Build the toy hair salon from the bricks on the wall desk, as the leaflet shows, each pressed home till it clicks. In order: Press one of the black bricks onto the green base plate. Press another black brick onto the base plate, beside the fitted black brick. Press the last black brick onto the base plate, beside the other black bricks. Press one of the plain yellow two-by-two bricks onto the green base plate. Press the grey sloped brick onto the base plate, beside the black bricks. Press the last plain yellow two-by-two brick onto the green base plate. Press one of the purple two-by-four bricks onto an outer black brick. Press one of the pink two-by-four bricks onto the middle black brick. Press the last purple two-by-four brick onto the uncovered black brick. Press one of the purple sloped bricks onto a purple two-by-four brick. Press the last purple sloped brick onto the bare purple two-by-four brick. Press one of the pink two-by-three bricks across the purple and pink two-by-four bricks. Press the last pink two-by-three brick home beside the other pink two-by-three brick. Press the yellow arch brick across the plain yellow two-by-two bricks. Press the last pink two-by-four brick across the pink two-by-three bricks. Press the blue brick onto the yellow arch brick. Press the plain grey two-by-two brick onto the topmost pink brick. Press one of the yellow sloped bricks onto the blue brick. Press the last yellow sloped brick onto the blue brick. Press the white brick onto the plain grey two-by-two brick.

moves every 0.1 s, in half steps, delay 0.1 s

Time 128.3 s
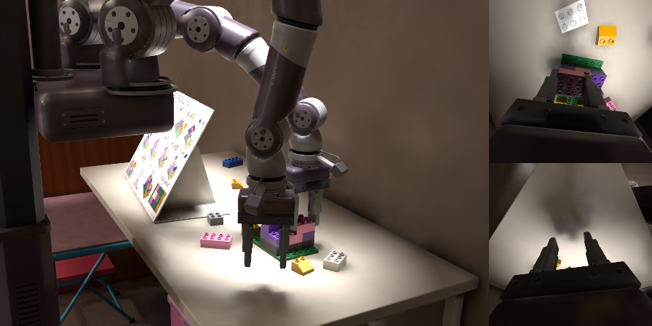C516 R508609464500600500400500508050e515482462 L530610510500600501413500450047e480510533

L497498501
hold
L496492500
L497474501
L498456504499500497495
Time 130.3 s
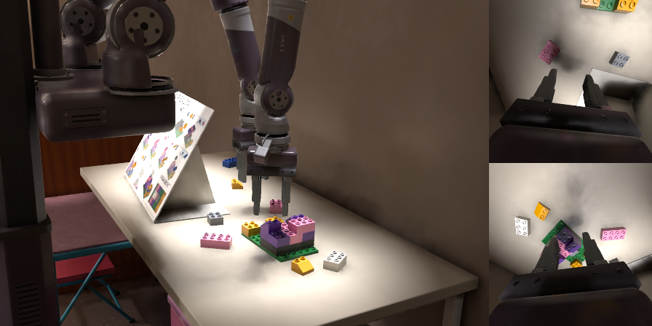C516 R513599503500600499400500508045e511472503 L503603570500600500410500457052e477481569

R511498599e485502537 L456506599502504501500e492498575
R511500599 L456506599
R512502601 L456508599502504501500
R512510601 L456508599
R508516600 L455506601503504499500
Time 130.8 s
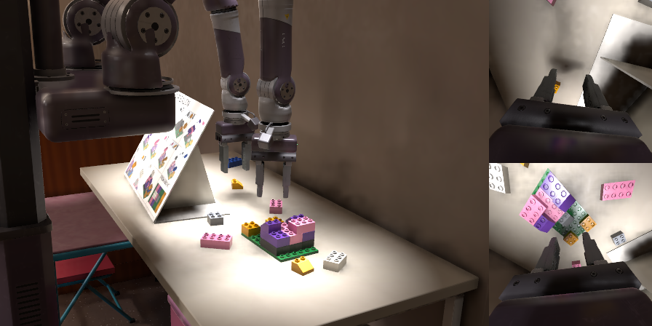C516 R515599530500600499400500508045e504473521 L492605596500600499408500461052e473481589

R508520600 L456506599503504499500
R508524600 L456506599502504501500
R507524592 L456508599502504501500
R509522582 L456506599502504501500
R507520563 L455506596502504501500
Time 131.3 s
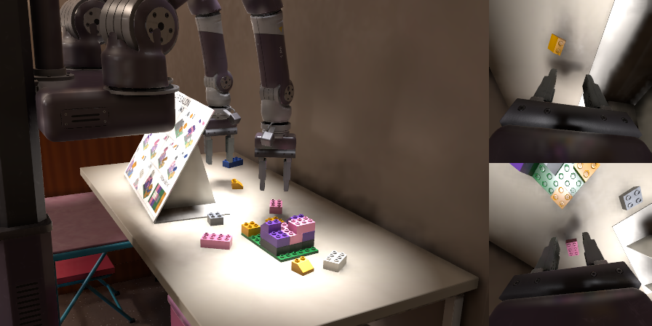C516 R517605556500600499400500508045e500483536 L480607623501600500407501464052e462483609

R503518545 L456506599502504501500
R502512522 L456506599502504501500
R502506505 L456504599502504501500
R501502498 L457504597502504501500
L459504594
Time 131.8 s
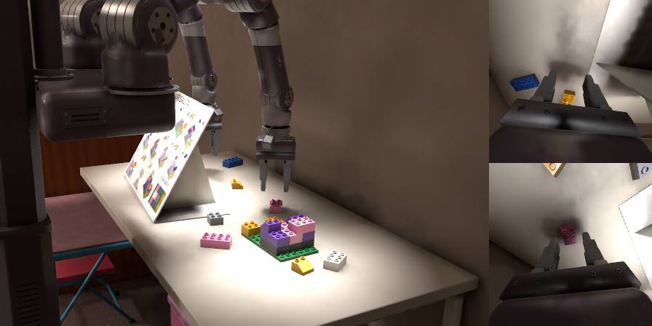C516 R518609567500600499400500508045e498490541 L469609650501600499405500468052e450489625

L461504590502502501500
L462504584502504501500
L471502564
L480502546504502500500
R500498496502500501500 L490502524
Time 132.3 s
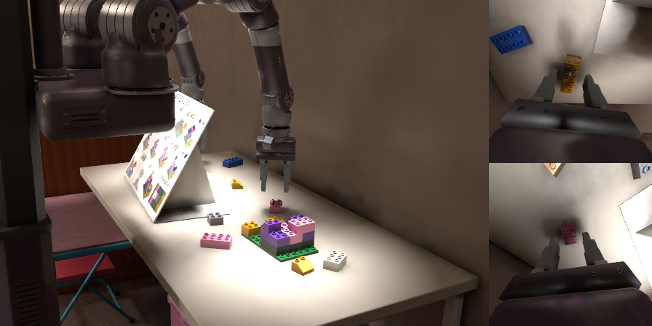C516 R518609567500600499400500508045e499490541 L459611672500600499405500470052e440498634

L497502505502500501500
hold
hold
L498498499
hold
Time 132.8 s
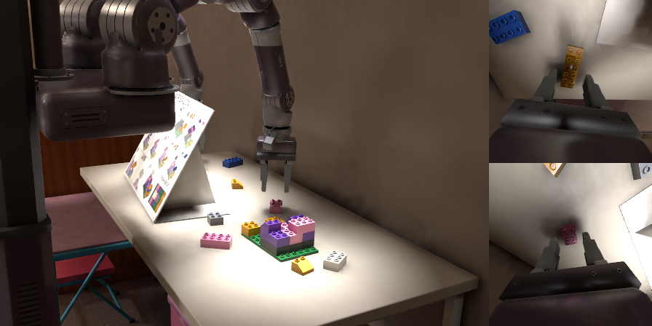C516 R519609567500600500400500508045e499490540 L458612676500600500404500471052e439500635

hold
hold
L500496496
R500498496 L501496494
hold
hold
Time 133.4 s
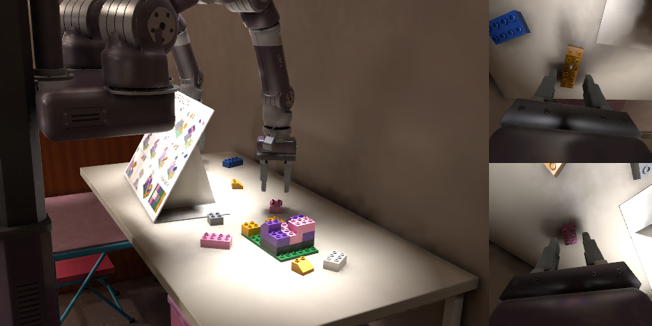C516 R519609567500600500400500508045e499490540 L458612675500600500404500471052e439500635

R499500497
hold
R499498497
hold
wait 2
R503512499500498500500
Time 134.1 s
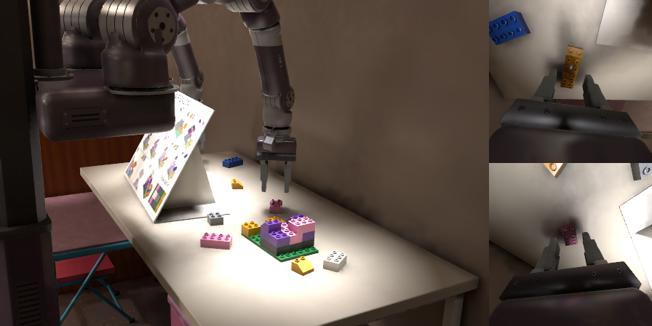C516 R519609567500600500400500508045e499490540 L458612675500600500404500471052e440500635

R504524500
R503530499
R501530498
R501526498
R499518497
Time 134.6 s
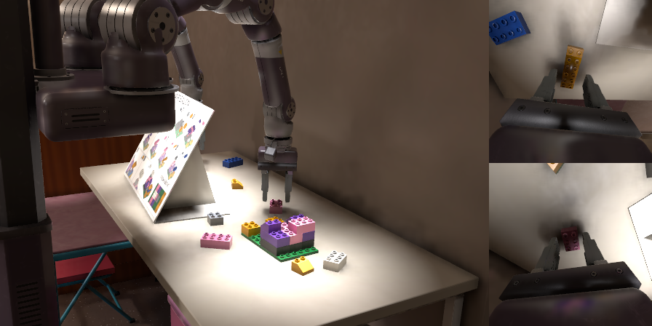C516 R519617567500600500400500507045e500496541 L458612675500600500404500471052e440500635

hold
hold
hold
R499500497500500500460
R499500497500500500460
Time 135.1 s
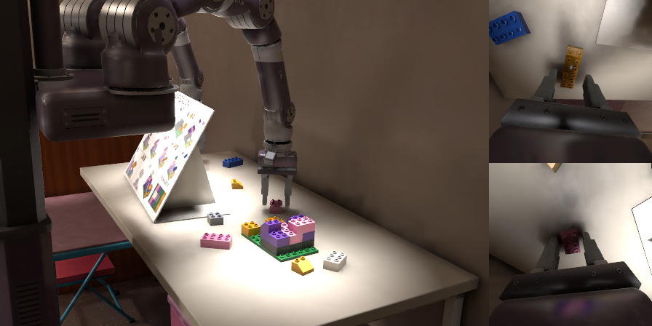C516 R519618567500600500400500507043e500499541 L458612675500600500404500471052e439500635

R499498497501500498472
hold
hold
hold
R500486500
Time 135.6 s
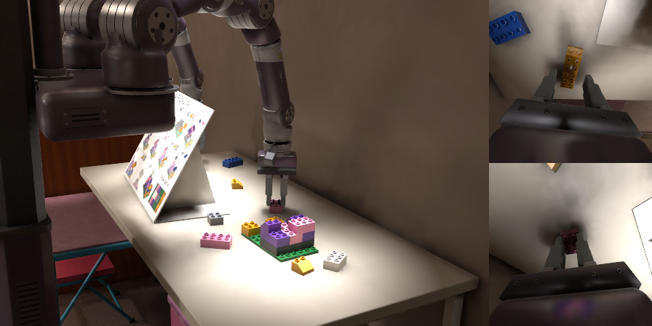C516 R519618567501600500400501507025e500499541 L458612675500600500404500471052e440500635

R500474496
R497466480499506502500
R497462462499516502500
R497458442500526500500
R498456424500532500500
